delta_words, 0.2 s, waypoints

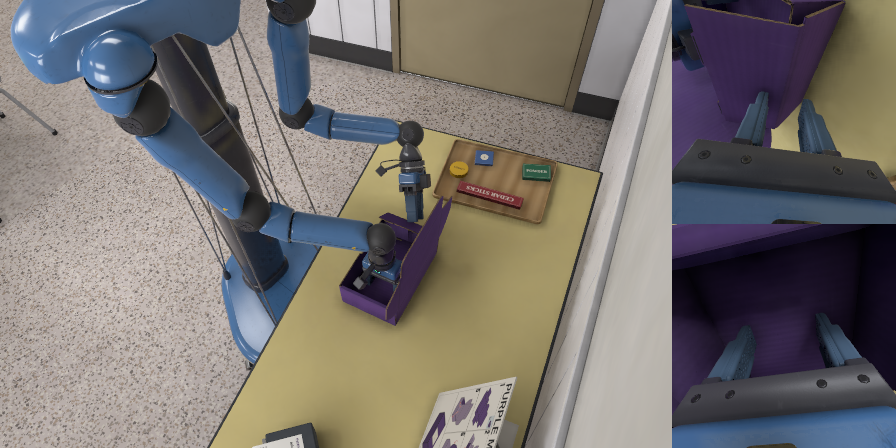R -22 1414 800, 0 100 0, -86 0 50, 72. L 75 1335 965, 1 69 -73, 38 67 64, 37. Base. Camera 2189, -9 81 58, 99 11 0

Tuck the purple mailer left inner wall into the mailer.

R down 15 tipaway 0 open 1 L right 3 down 2 near 2 tipaway 0 open 12 B500500500
